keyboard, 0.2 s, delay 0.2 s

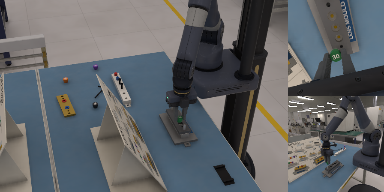R 154 1010 1274, 0 100 -1, 96 0 27, 24. Base. Camera 1910, 1 58 81, 100 -1 0

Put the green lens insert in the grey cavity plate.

> d1 f5 w2 x23
